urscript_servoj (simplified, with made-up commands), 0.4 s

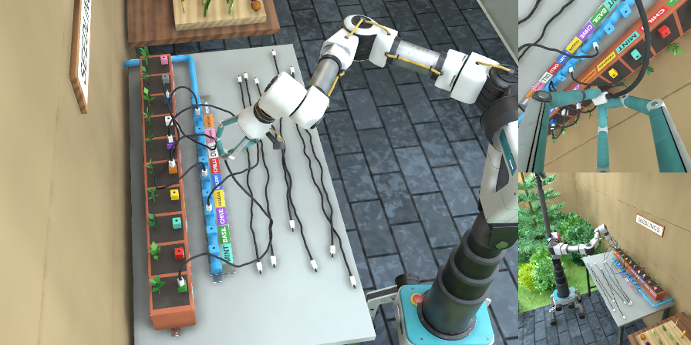R joints 97 31 -85 99 65 -92 44, 733 -113 1111, 50 -11 -86, 81 42 42, 11, tips 0 -13 198, -8 6 193, -12 3 198. Torso joints 360. Base. Camera 644 887 2294, 0 -62 -78, -100 0 0
servoj([1.6906, 0.5343, -1.4780, 1.7324, 1.1284, -1.6056, 0.7631])
rq_move(239)
set_thumb([0.000, -0.013, 0.198])
set_index([-0.008, 0.006, 0.193])
set_middle([-0.012, 0.003, 0.198])
set_torso([0.360])
set_base([0.000, 0.000, 0.0000])

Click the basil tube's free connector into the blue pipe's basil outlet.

servoj([1.6490, 0.4387, -1.3974, 1.5722, 1.0130, -1.4629, 1.0978])
rq_move(188)
set_thumb([0.000, 0.021, 0.183])
set_index([-0.028, -0.016, 0.176])
set_middle([0.030, -0.017, 0.174])
set_torso([0.362])
